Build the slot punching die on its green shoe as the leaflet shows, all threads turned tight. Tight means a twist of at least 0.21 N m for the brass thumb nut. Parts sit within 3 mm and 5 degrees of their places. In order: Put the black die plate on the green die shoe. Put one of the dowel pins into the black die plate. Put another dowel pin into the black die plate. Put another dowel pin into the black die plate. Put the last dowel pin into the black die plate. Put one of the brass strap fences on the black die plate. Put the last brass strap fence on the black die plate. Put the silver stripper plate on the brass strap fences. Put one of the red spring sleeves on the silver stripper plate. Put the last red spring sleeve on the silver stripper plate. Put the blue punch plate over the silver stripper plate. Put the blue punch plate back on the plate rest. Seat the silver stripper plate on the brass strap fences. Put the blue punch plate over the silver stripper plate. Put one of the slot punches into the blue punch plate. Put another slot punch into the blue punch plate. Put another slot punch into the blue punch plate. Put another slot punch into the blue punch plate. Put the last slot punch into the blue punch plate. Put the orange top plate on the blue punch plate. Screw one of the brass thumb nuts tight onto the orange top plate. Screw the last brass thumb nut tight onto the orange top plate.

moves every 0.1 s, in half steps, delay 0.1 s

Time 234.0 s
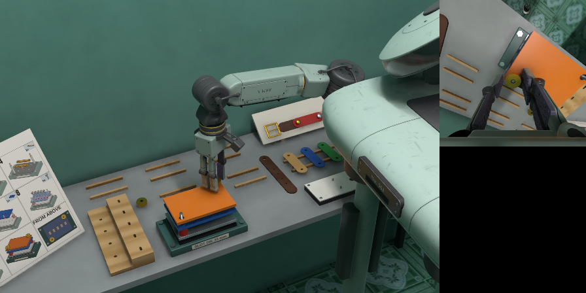C535 R489724529499600500460499409037e572680562

R498500501501394502485
R500500500501436502500
R500500500500490500500
R500500500500548500500
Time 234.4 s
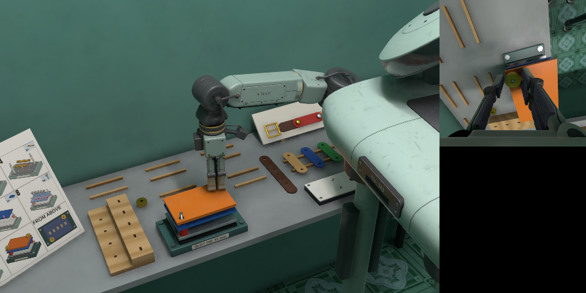C535 R489724530499600499517499401028e571683563

R500500500500590500500
R500500500499608498500
R500500500499612498493
R500500500500614500504
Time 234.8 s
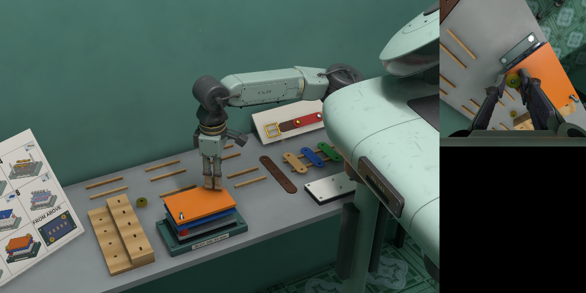C535 R489724529500600499454499411027e572678562

R500500500500612500500
R500500500500612500500
R500500500500610500500
R500500500499612498500
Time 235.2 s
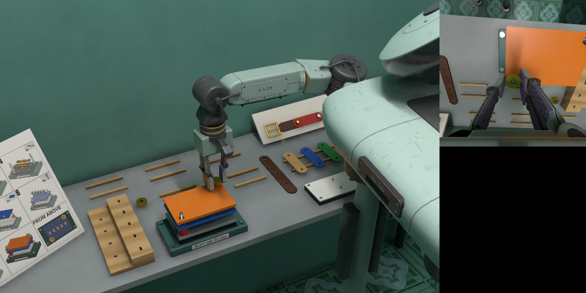C535 R489724529499600500403499474027e574671560

R500500500499614498500
R500500500500614500500e504482494
R500500500500612500500e503490497
R500500500500614500500e500498500
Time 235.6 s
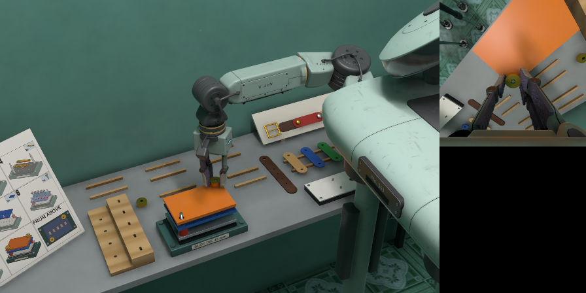C535 R489724529499600500416500554027e575666558

R500500500500614500500e500500500
R500500500499610498500e499508503
R501500502497610499500e501506502
R500500500498612501500e502496499
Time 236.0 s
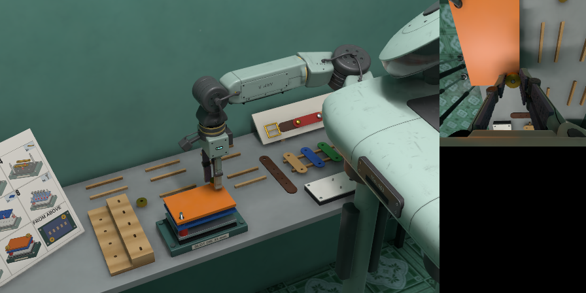C535 R488724529499600500484500599027e574667559

R500500500500614500500e498502501
R500500500499614498500
R500500500499614498500e498504501
R502500499499612498500e501502502
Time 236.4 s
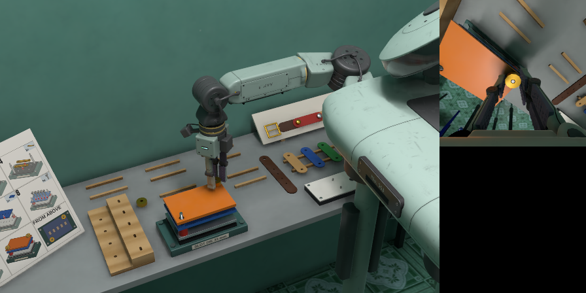C535 R488724529499600500562501578027e574666559

R502500499500614500500e501504502
R502500499500612500500e500500500
R500500500497612499500e501494497
R500500500497612499500e500500500
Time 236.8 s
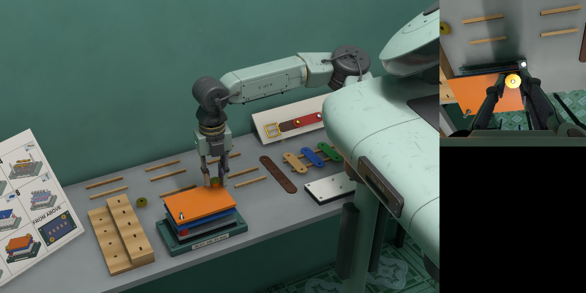C535 R488724529499600500599501516027e574666559

R500500500498614501500e501496497
R500500500500612500500
R500500500499604498500
R500500500500568500500
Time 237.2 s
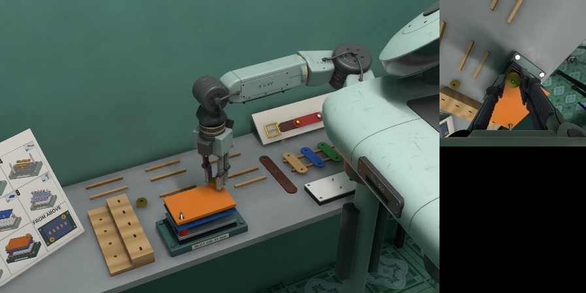C535 R489724530499600500572500431027e575661557

R500500500500526500500
hold
hold
R499500498500496500510
